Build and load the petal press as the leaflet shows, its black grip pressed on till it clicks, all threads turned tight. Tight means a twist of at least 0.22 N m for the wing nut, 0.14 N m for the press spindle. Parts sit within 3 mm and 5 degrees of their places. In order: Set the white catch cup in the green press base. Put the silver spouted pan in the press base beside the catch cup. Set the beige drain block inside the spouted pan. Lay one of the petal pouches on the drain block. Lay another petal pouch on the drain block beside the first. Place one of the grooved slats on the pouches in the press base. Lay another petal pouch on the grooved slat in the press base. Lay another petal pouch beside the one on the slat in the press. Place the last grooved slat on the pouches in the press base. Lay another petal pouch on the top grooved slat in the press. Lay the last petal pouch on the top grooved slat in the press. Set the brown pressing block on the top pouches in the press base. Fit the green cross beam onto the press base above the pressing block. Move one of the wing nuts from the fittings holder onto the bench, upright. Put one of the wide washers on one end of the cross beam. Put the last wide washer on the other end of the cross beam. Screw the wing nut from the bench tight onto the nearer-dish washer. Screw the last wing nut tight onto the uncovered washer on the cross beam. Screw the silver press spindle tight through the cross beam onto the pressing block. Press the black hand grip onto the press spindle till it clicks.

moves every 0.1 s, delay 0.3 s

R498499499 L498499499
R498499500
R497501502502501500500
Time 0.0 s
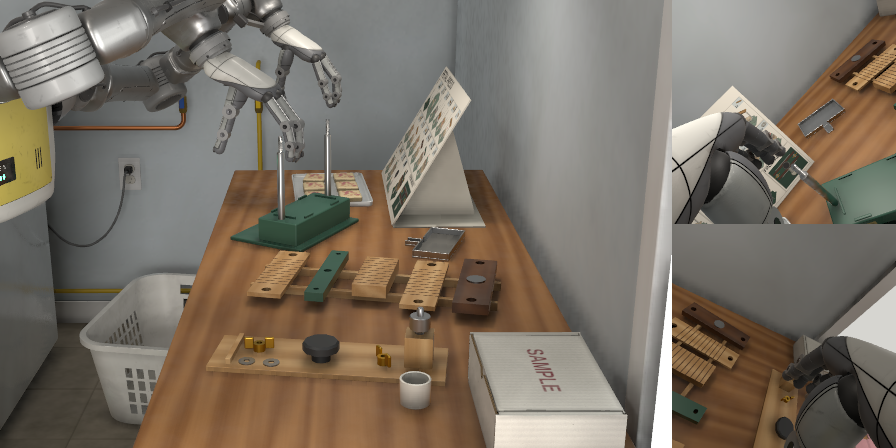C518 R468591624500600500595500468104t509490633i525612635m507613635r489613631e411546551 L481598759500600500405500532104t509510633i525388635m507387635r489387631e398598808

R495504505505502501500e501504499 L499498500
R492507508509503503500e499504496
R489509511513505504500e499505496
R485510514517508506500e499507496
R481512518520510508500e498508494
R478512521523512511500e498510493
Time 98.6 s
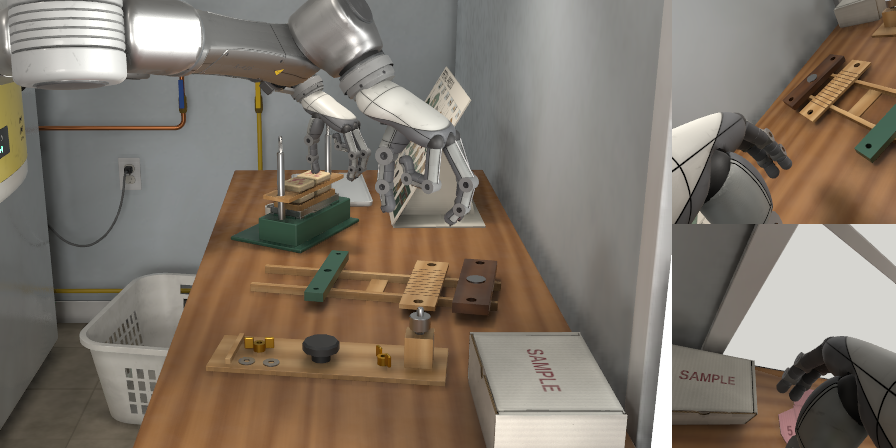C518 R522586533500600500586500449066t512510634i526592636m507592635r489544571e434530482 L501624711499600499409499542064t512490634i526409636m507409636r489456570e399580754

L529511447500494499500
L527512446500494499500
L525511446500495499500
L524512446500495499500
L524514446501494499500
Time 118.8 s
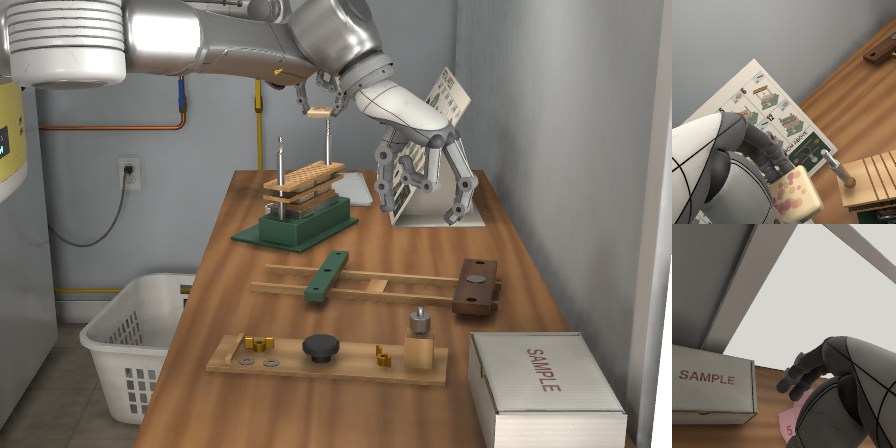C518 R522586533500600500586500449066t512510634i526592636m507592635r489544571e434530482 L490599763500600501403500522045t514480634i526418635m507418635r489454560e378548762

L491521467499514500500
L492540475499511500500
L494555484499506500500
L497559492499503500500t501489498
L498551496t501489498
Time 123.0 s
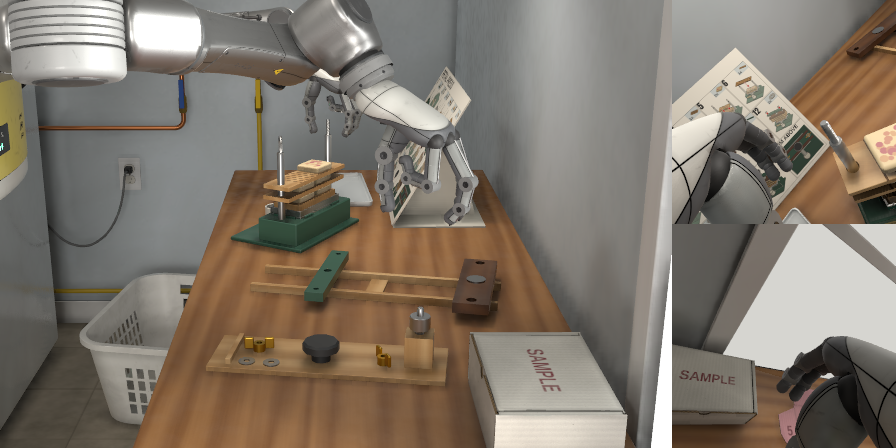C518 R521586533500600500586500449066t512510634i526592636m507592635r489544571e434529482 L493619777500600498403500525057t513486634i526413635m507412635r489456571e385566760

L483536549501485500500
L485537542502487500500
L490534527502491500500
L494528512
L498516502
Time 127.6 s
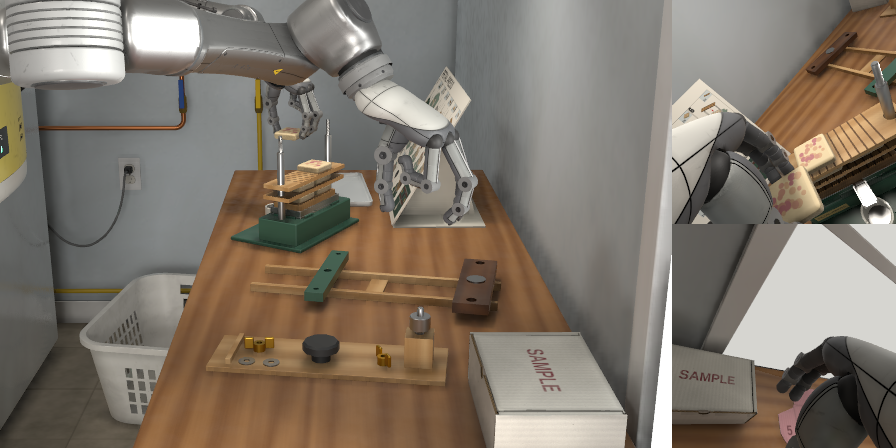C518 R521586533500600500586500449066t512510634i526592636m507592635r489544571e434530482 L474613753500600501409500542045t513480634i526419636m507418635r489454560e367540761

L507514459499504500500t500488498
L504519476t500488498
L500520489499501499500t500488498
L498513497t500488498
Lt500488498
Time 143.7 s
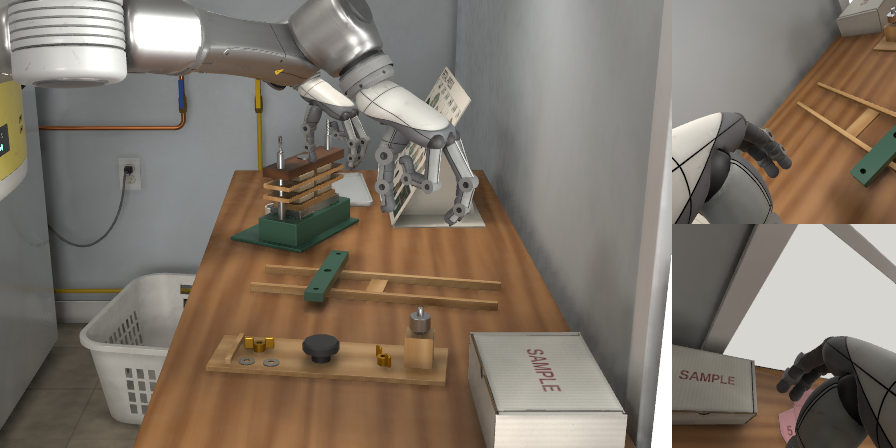C518 R522586533500600500586500449066t512510634i526592636m507592635r489544571e434530482 L498617700499600500408499539066t512490634i526409636m507408636r489457571e399576755

L492527441500492499500
L482532446500492499500
L477536453500492499500
L481535466499494500500
L489531482
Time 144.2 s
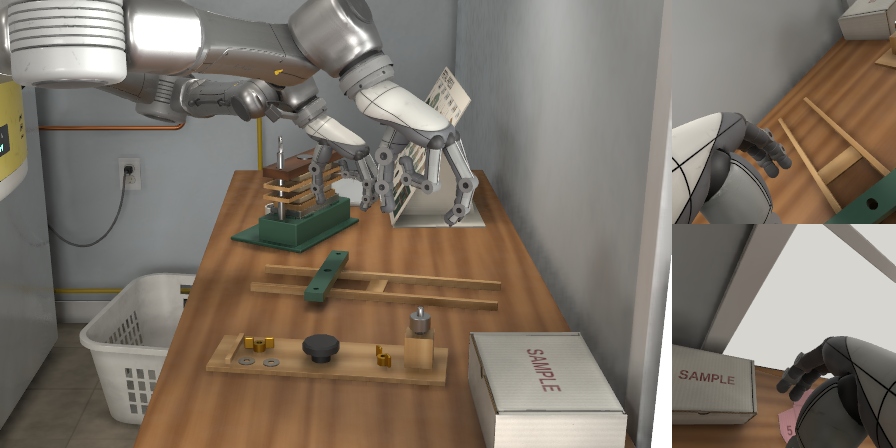C518 R522586533500600500586500449066t512510634i526592636m507592635r489544571e434529482 L498630670500600501403500526066t512490634i526409636m507408636r489457571e413597740

L495521495
L498510500
hold
hold
hold
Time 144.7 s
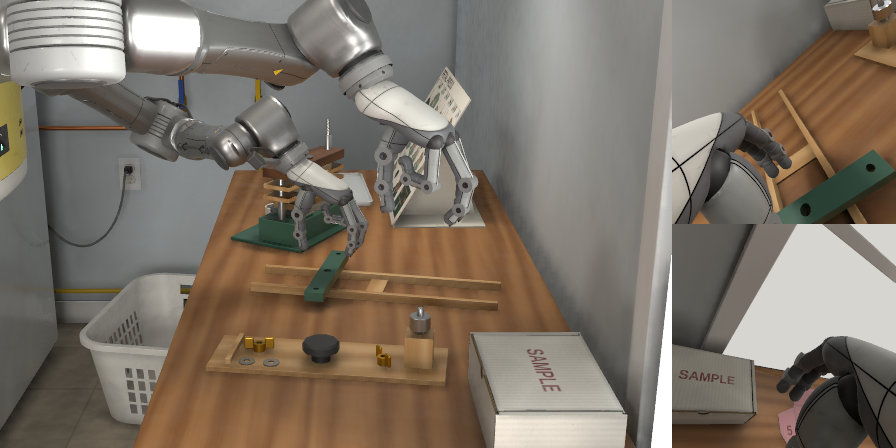C518 R522586533500600500586500449066t512510634i526592636m507592635r489544571e434530482 L493643660500600500402500520066t512490634i526409636m507408636r489457571e412608733

hold
hold
L500499501
hold
L499499501
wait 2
L500505500t500497500i500502500m500502500
L500510500t501494501i500505500m500506500
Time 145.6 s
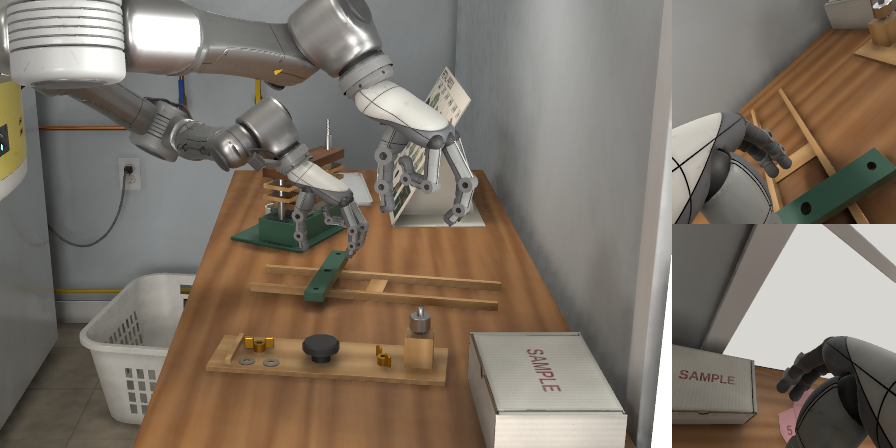C518 R521586533500600500586500449066t512510634i526592636m507592635r489544571e434530482 L493643661500600500402500521066t512490634i526409636m507408636r489457571e411608733

L499509500500501500500t501491501i500508500m500509500
Lt502491500i500505500m500506500
L499500500t501497500i500505500m500506500
L499502500t501497500i500505500
L499511500t500497499i499503499m500503499
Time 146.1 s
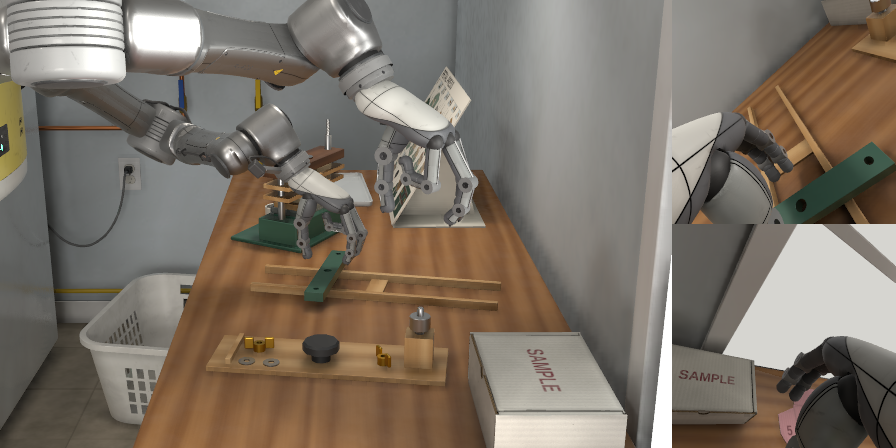C518 R522586533500600500586500449066t512510634i526592636m507592635r489544571e434530482 L493647661500600500402500522050t513482635i526416636m507416636r489457571e411609733

L499520500t501487498i499507499m500507498r500499498
L499520501t500500499i500501500m500501500r500500501
L499513500t500503501r500500501
L499505500t499505501
Li500499500
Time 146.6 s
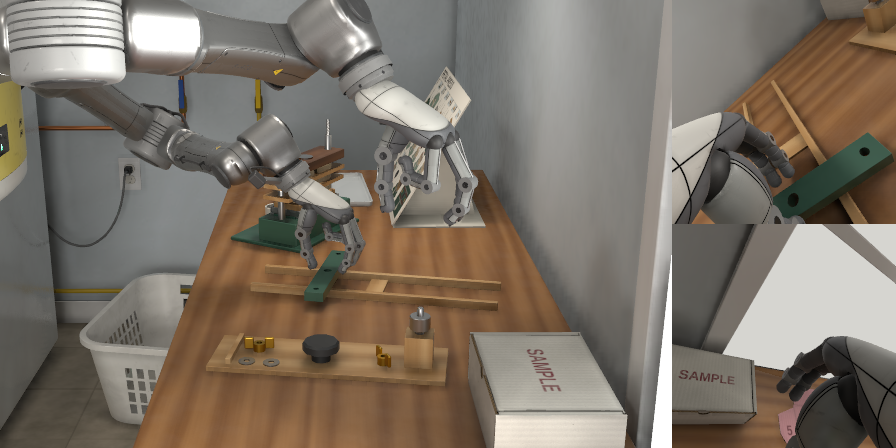C518 R521586533500600500586500449066t512510634i526592636m507592635r489544571e434530482 L493652661499600500402500521034t515473633i525423635m507423634r489456570e409611732

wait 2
Lt501496500i500503500m500504500
Lt501495500i500504500m500505500
Lt501495500i500504500m500505500
Lt501496500i500504500m500505500
Lt501496500i500504500m500506500
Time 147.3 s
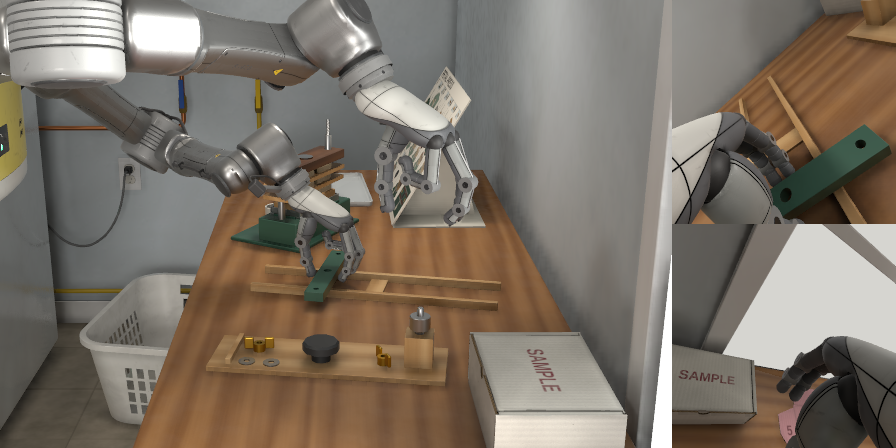C518 R521586533500600500586500449066t512510634i526592636m507592635r489544571e434530482 L493655661500600500402500521039t514477634i526421635m507422636r489457572e408613731

Lt501496500i500505500m500500499
L499500500t500494498i500502499m500504498r500500499
Lt502481495i499508498m500510496r500500497
Lt503470489i498514496m499516494
Lt503468488i498516495m499517493r500500497
L499496500t503468488i498516495m499518493r500500497
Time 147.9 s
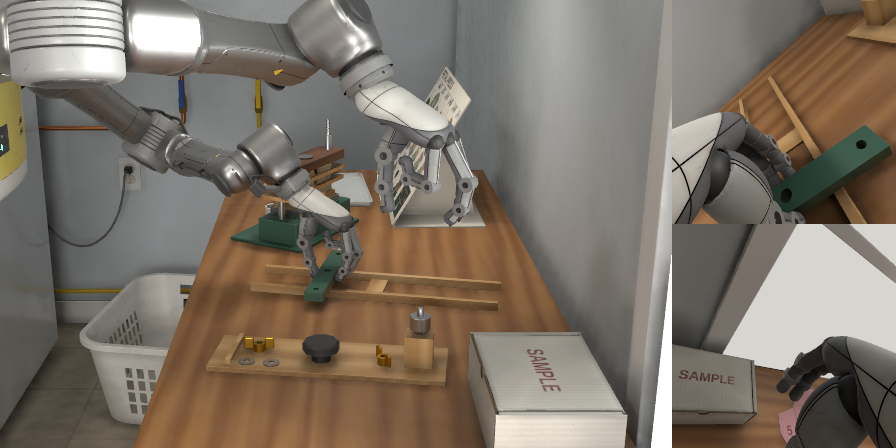C518 R522586533500600500586500449066t512510634i526592636m507592635r489544571e434530482 L494655661500600500402500521029t515472634i526427636m507426635r489457571e408613731

L499490500t503468488r500500497
L499481503t503468488r500500497
L499470508500501499500t503467487m500517493r500499497
L498462519500503499500t503467487r500499497e504472521
L496454532500505500500t503467487r500499497
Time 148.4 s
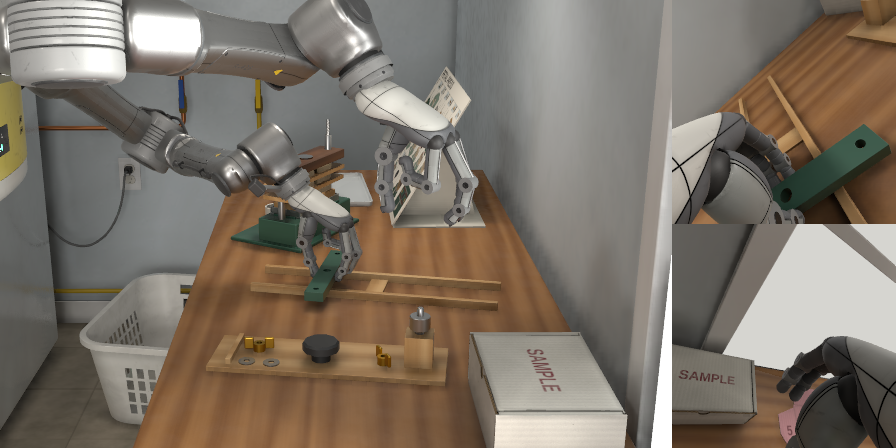C518 R522587533500600500586500449066t512510634i526592636m507592635r489544571e434530482 L493653661499600500402499522026t515470634i526428635m506428635r489456566e408612732

L495452542500506500500t503468487
L494452547500507500500t503468487r500499498
L494455549500507500500t503468488
L494457550500507500500t503468488r500498499
L494458550501507500500t503468488
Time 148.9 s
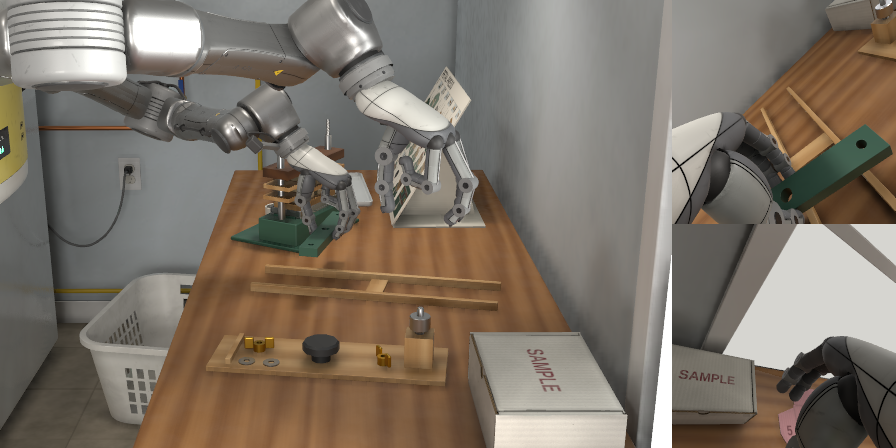C518 R522586533500600500586500449066t512510634i526592636m507592635r489544571e434530482 L492634675500600500404500529026t515470634i526428635m507428635r489455561e404593747

L493458550501507500500t503468487
L493459551500506500500t503468487
L491461552500506500500t503468487
L490462553500506500500t503468488
L488465553500505500500t503468488
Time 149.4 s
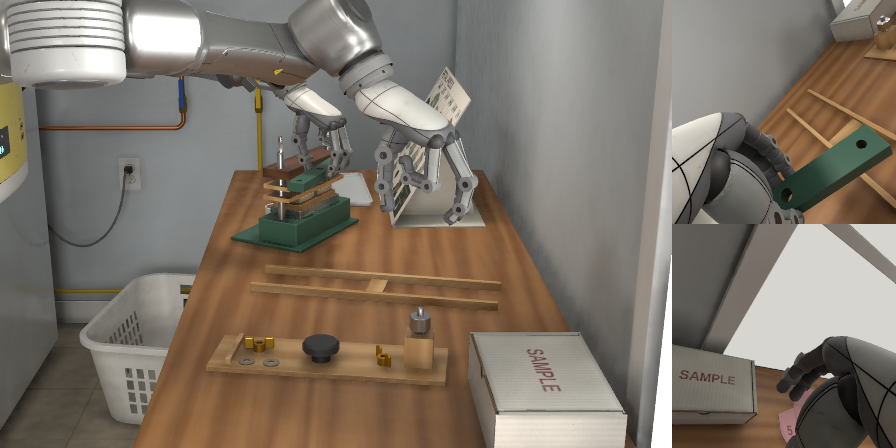C518 R522586533500600500586500449066t512510634i526592636m507592635r489544571e434530482 L490616698500600500408500539026t515470634i526428635m507428635r489453560e393571758

L487471551500504500500t503468488
L487479546501503501500t503468488
L489491534501502501500t503468487
L494505517t503468487
L497510505t503468487
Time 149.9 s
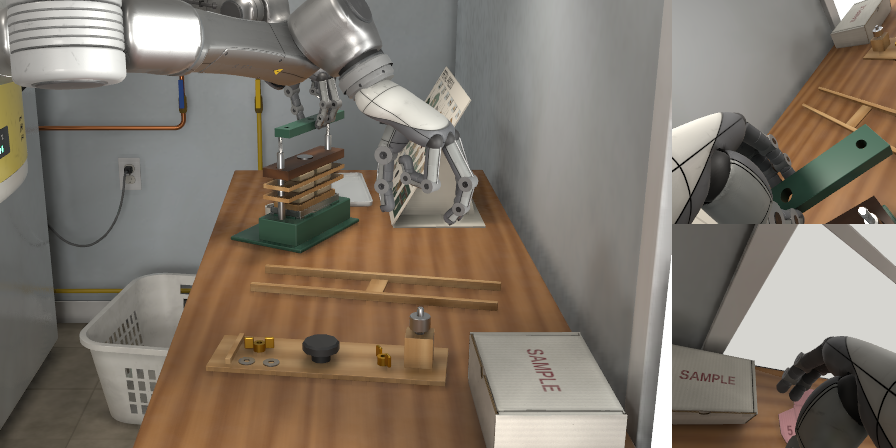C518 R521586533500600500586500449066t512510634i526592636m507592635r489544571e434530482 L484599727501600499413501549026t515470634i526428635m507428635r489453560e376541761

L498506499t503468488
Lt503468488
Lt503468488
L497496499t503468487
L497497499500501499500t503468487
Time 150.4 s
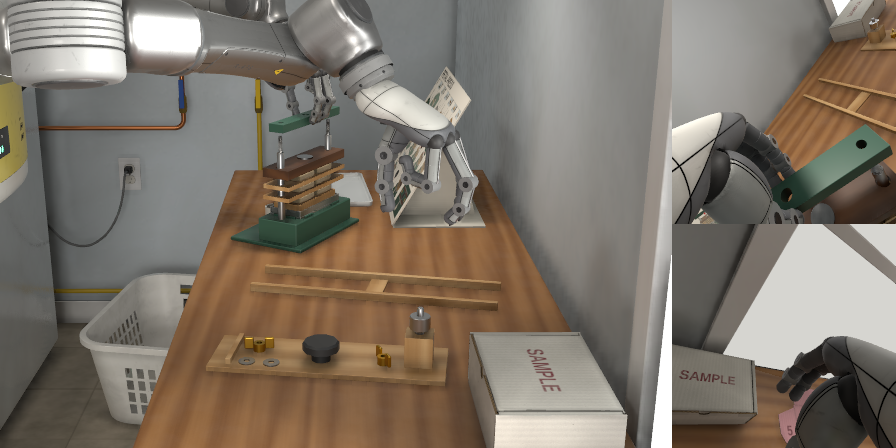C518 R522586533500600500586500449066t512510634i526592636m507592635r489544571e434530482 L483601734500600500413500550026t515470634i526428635m507428636r489453560e375541761

L497499499t503468488
L498500499t503468488
Lt503468488
Lt503468487
Lt503468487
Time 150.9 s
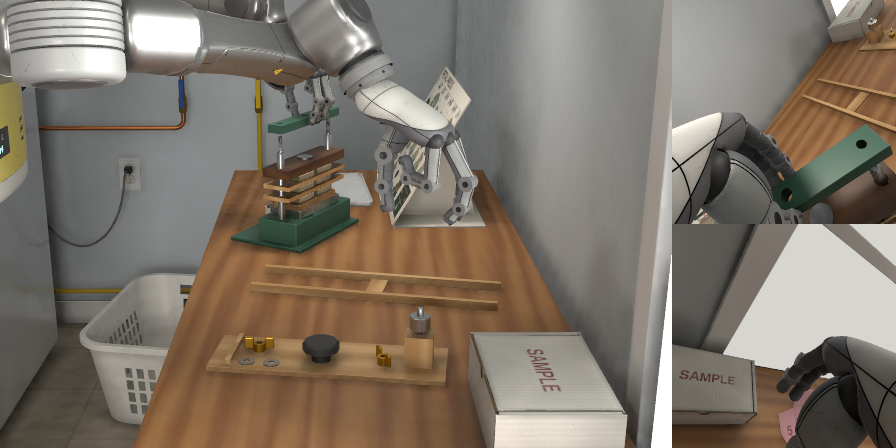C518 R522586533500600500586500449066t512510634i526592636m507592635r489544571e434530482 L482602734500600500414500551026t515470634i526428635m507428635r489453560e375541761

Lt503468488
Lt503468488
L497496498t503468488
Lt503468487
L497495498t503468487
L497495498t503468488
Lt503468488
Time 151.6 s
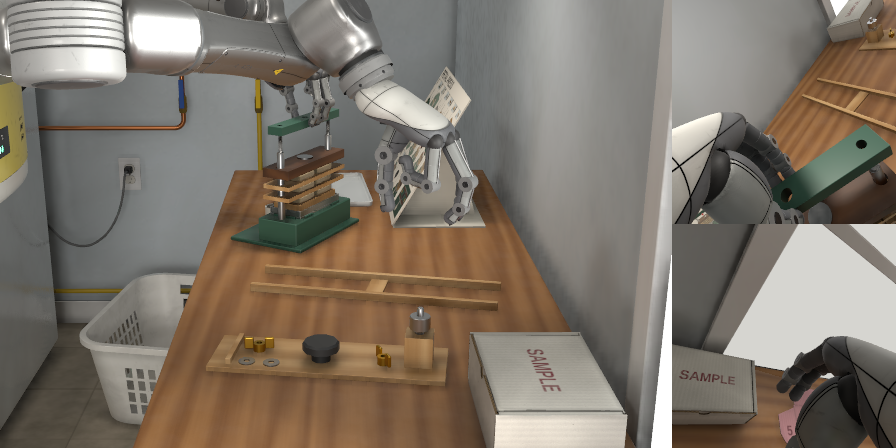C518 R522586533500600500586500449066t512510634i526592636m507592635r489544571e434530482 L482602734500600500414500551026t515470634i526428635m507428636r489453560e375541761

Lt503468487
L499497499t503468487
L499498499500499500500t503468488
L499499500t503468488
L499498499t503468487
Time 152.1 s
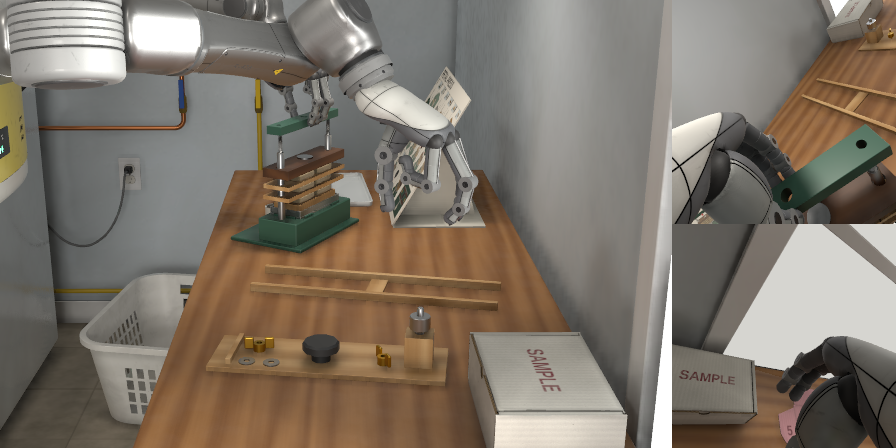C518 R522586533500600500586500449066t512510634i526592636m507592635r489544571e434530482 L482602734500600500414500551026t515470634i526428635m507428636r489453560e375540761

Lt503468487
Lt503468487
Lt503468488
Lt503468488
L498498500t503468488
L498499500t503468487
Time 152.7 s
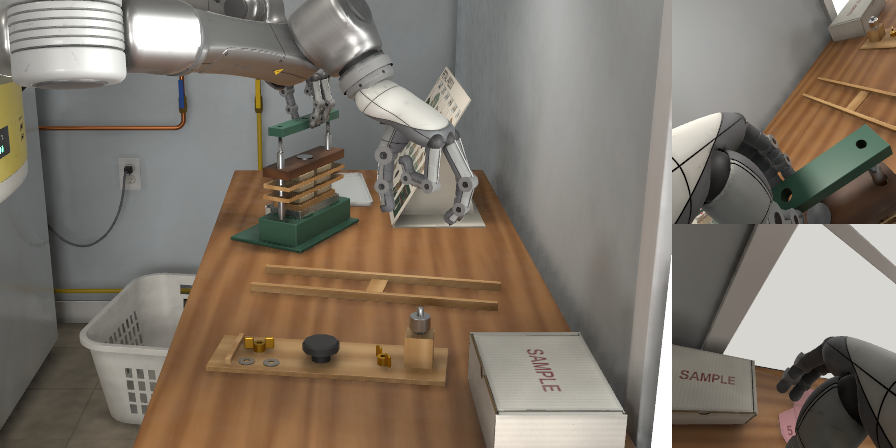C518 R522586533500600500586500449066t512510634i526592636m507592635r489544571e434530482 L482603734500600500413500550026t515470634i526428635m507428636r489453560e375541761

L498500499t503468487
L498500498t503468487
Lt503468488
L498498499t503468488
Lt503468488
Lt504468487
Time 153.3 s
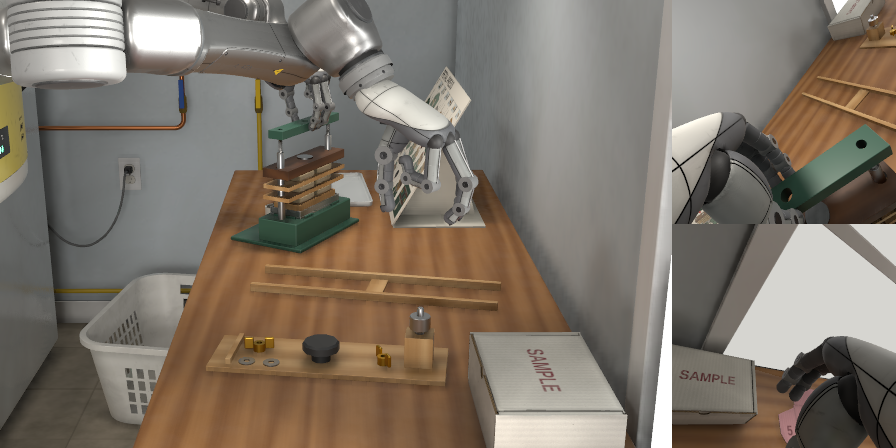C518 R522586533500600500586500449066t512510634i526592636m507592635r489544571e434530482 L482605734500600500413500550026t515470634i526428635m507428636r489453560e375542761

Lt504468487
L498497499t504468487
L498498499t504468488
L498500498t504468488
L498502498t504468488
L498503499t504468487
L498502499t504468487
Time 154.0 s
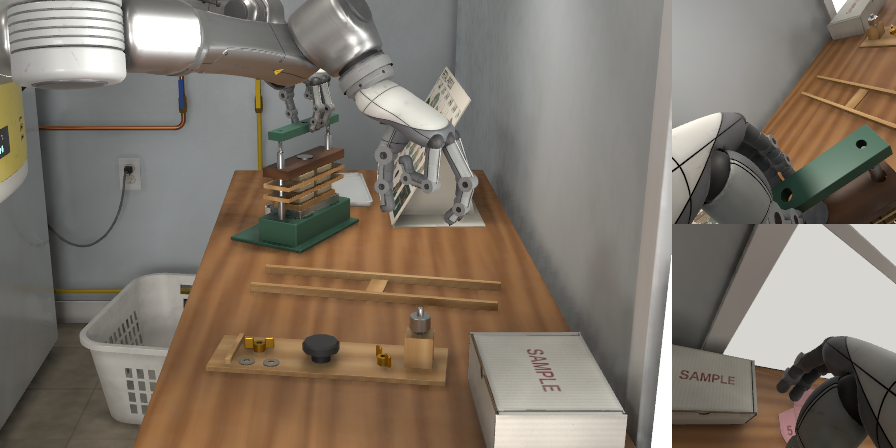C518 R522586533500600500586500449066t512510634i526592636m507592635r489544571e434530482 L482605734500600500413500550026t515470634i526428635m507428636r489453560e375542761

L498501499t504468487
L498502499t504468488
L498502499t504468488
L498502499t504468488
L498502499t504468487
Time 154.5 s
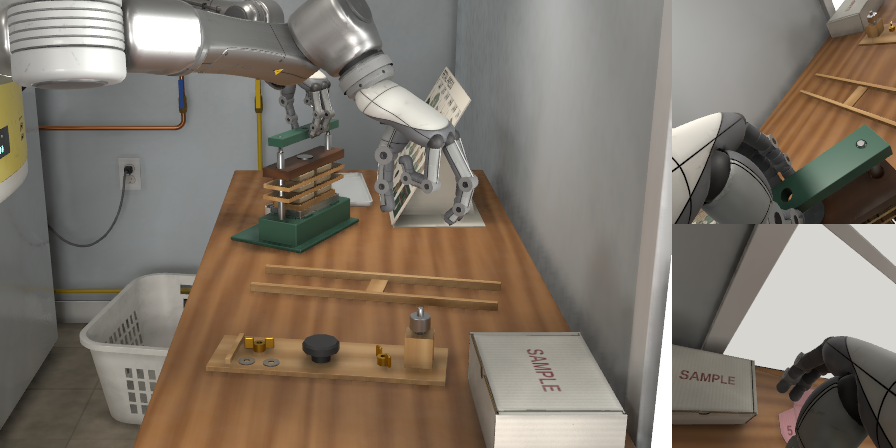C518 R522586533500600500586500449066t512510634i526592636m507592635r489544571e434530482 L482608734500600500413500550026t515470634i526428635m507428636r489453560e375544762

L498503498t504468487
L498502498t504468487
Lt504468488
Lt504468488
Lt504468488
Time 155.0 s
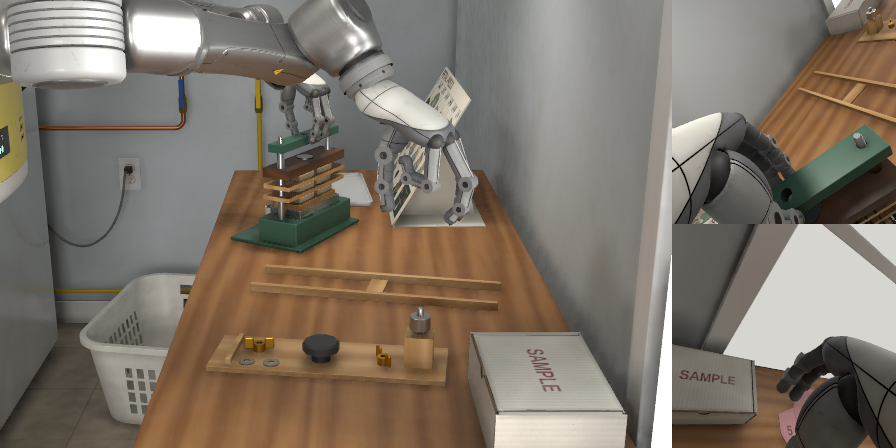C518 R522586533500600500586500449066t512510634i526592636m507592635r489544571e434530482 L482611734500600500413500550026t515470634i526428635m507428636r489453560e375546762

Lt504468488
L499500500t502480494i499510497m499511496
Lt500497500i500502500m500502500
L498499500t500501500i500499500m500499500
hold
L498497500i500499500m500499500
L499491499t500500499i500499500
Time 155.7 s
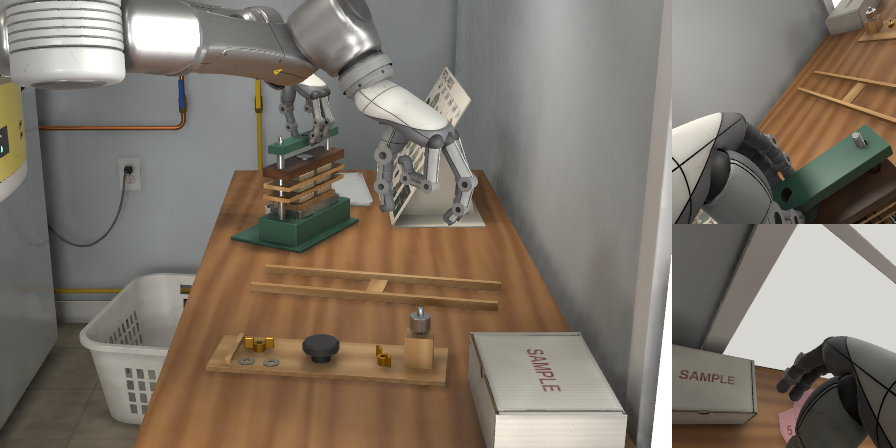C518 R521586533500600500586500449066t512510634i526592636m507592635r489544571e434530482 L482612734500600500413500550028t515471634i526427635m507427636r489453560e375547762

L499483499t499503500i500496500m500496500
L498474499t499508500i499493500m500493499r500502504
L498470499t499507500i499495500m500495499r500501505
L498470499t499503500i500498500m500498500r500501506
L499476499i500501500r500501506
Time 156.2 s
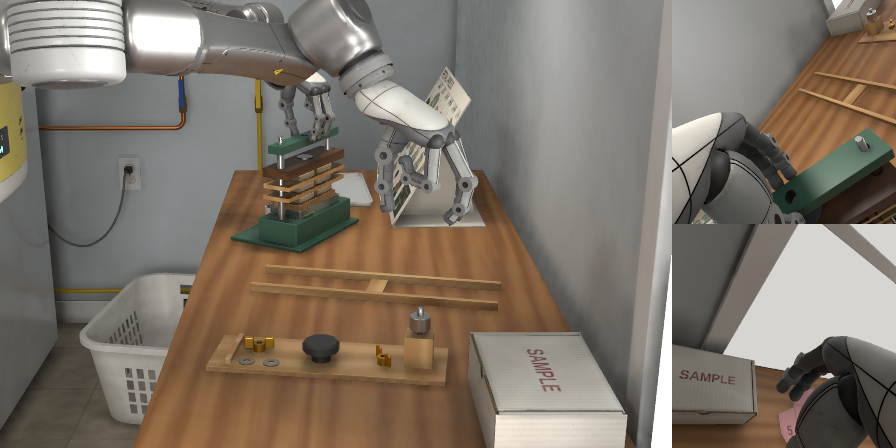C518 R522586533500600500586500449066t512510634i526592636m507592635r489544571e434530482 L482609734500600500413500550032t515473634i526424635m507424636r489453560e375545762

L499486499m499501500r500501505
Lr500502504
Lr500501502
hold
hold
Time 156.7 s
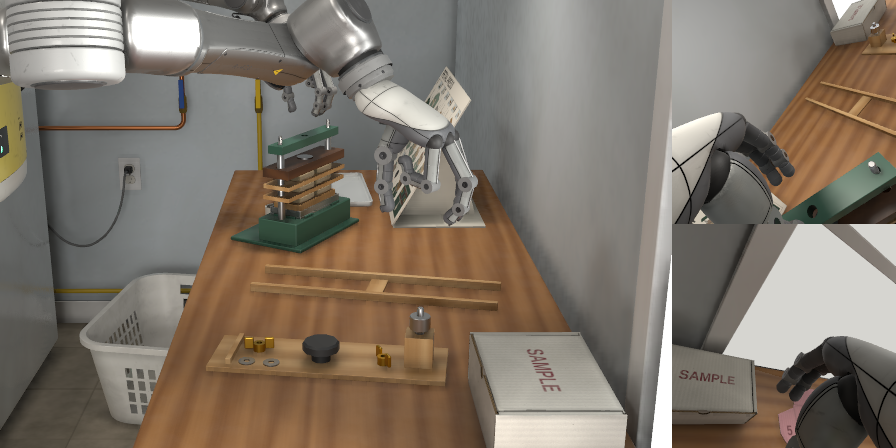C518 R521586533500600500586500449066t512510634i526592636m507592635r489544571e434530482 L482597734500600500413500550042t514479634i526420635m507420635r489456570e375538761

hold
Lt500502501i500497501m500503499
Lt498510502i497487502m499517489
Lt496521501i495476501m499527472
Lt496526498i494474498m500527457
Lt497520497i494482497m501514461
Lm501503477
Lm501500491
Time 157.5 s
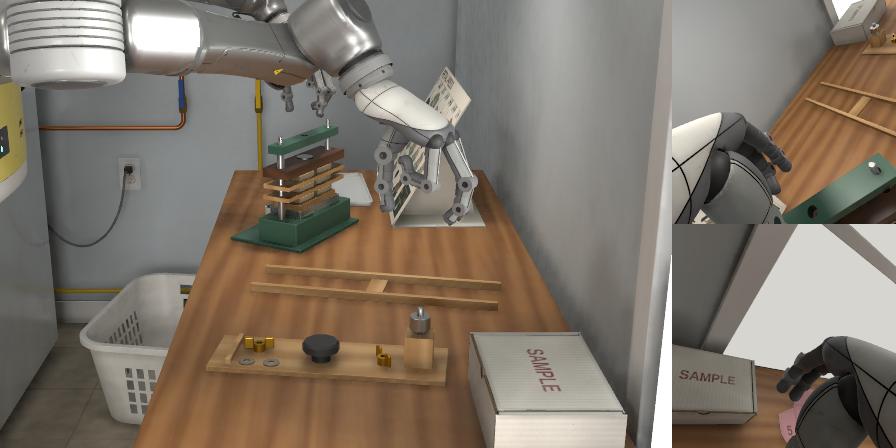C518 R521586533500600500586500449066t512510634i526592636m507592635r489544571e434530482 L482597734500600500413500550056t511494636i522400637m505445613r489457571e375538761

Lm500500497
L498499498t500497500i499501500
L499501488501504500500t501493501i499504501m500500499
L500504475501508500500t501491500i499507500
L502507458500514500500t502490500i500508499
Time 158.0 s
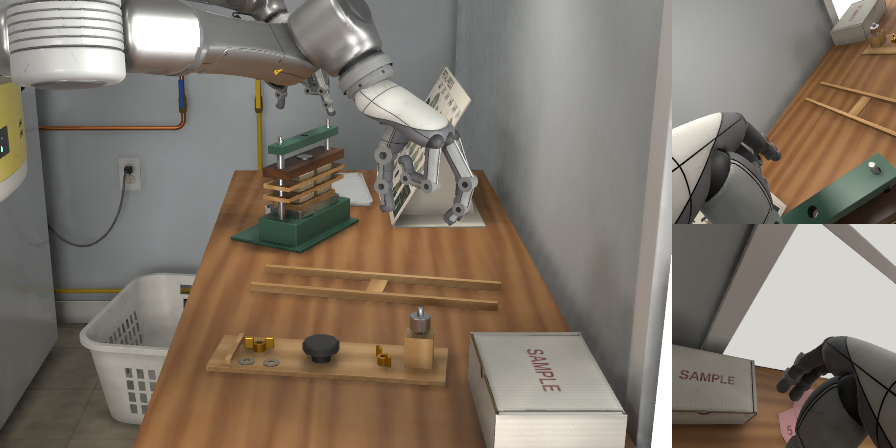C518 R521586533500600500586500449066t512510634i526592636m507592635r489544571e434530482 L482597734500600500413500550072t509509633i517390635m507453581r489457571e375538761

L502509445500518500500t502490500i500507499
L503511438500519500500t502490497i500507499
L502512436499519500500t502490493i500508496
L500512436499518500500t503490490i500510492e538535490
L499513437499517500500t502490492i500510490e539531487
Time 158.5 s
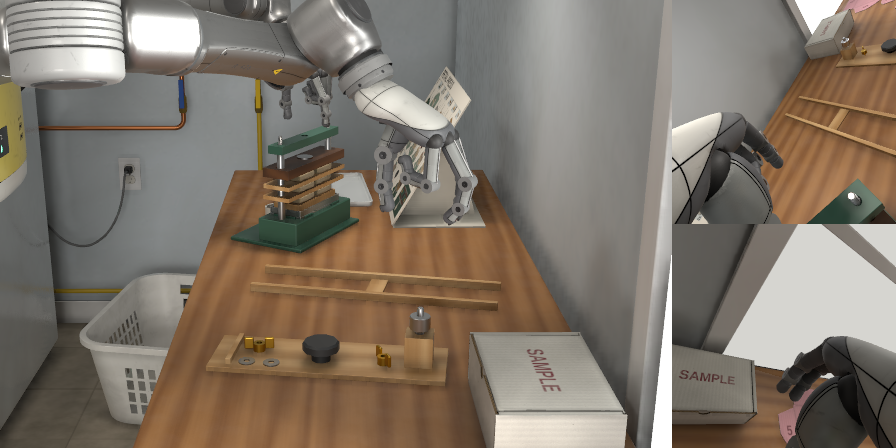C518 R521586533500600500586500449066t512510634i526592636m507592635r489544571e434530482 L483601716500600501426499567051t511495634i516402635m507453580r489457571e385554761

L497514437500515500500t502490495i500509492
L496515438499514500500t502492498i501509496
L494515438499512499500t499502503i500502500
L493517439499510499500t498508503i500501500
L491518439500509500500t499505499i500503500
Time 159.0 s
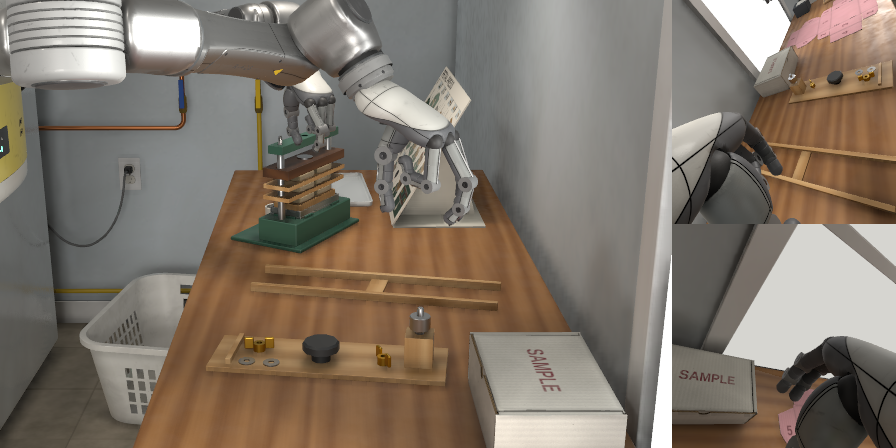C518 R521586533500600500586500449066t512510634i526592636m507592635r489544571e434530482 L484607687500600501446499584027t515479623i516418624m507453580r489457571e399566756

L490518440500508500500t501498497
L489519440499506500500t501495498
L487519440499505500500t501495500
L486520441499504500500t501496500
L486520442500504499500t500499499i500502499
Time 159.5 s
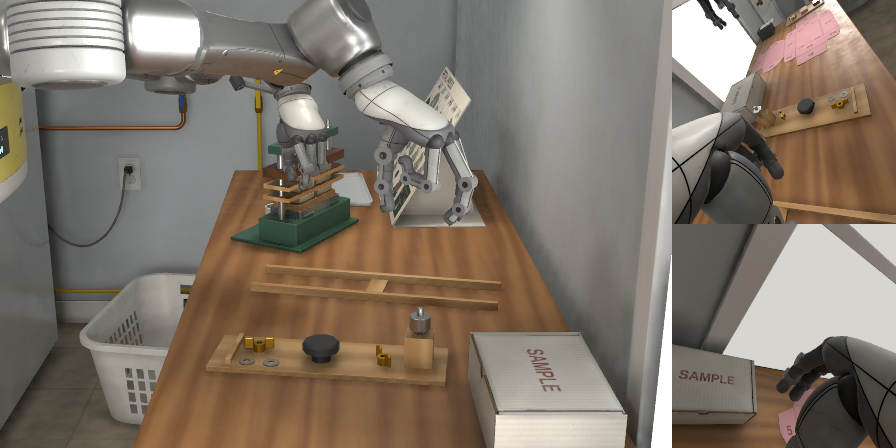C518 R522586533500600500586500449066t512510634i526592636m507592635r489544571e434530482 L480617652500600501464499593026t515480622i517424624m507453580r489457571e420584741

L486521441500504499500t500492498i501509497m500500497r500500498
L486520441499503499500t500498500i500499500m500501500r500500501
L486520442499503500500m500500501r500500501
L486521442499504500500
L487522443500504499500
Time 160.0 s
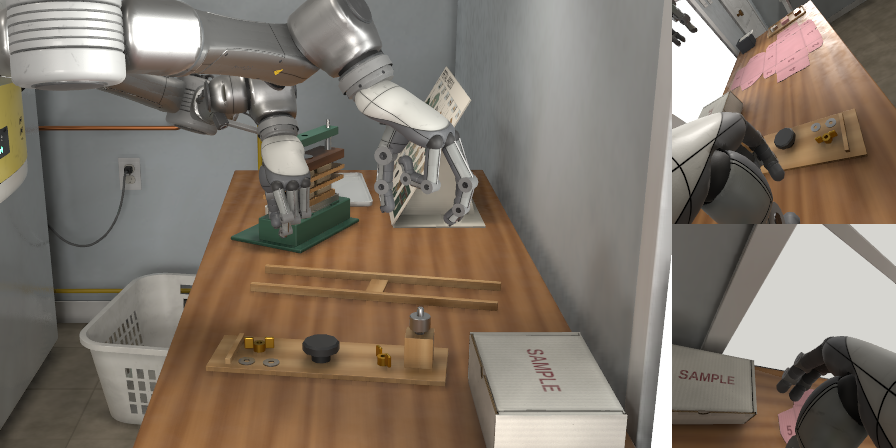C518 R521586532500600500586500449066t512510634i526592636m507592635r489544571e434530482 L474628622500600501471499596016t516473621i518429622m507453579r489456570e433599721

L487523443499504499500
L487525446499503499500
L488527451499503500500
L491527466
L496525484
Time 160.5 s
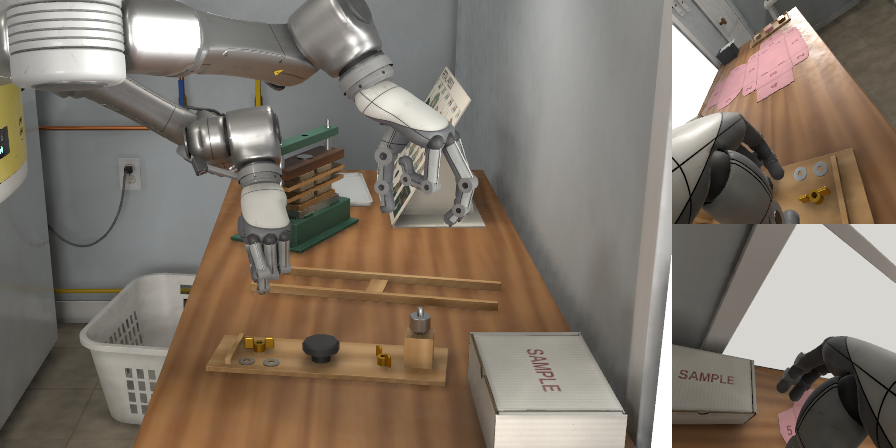C518 R521586532500600500586500449066t512510634i526592636m507592635r489544571e434530482 L468638595500600501477499597019t516474622i517424623m507453580r489457572e439609701

L499517498
hold
L499500502
hold
hold
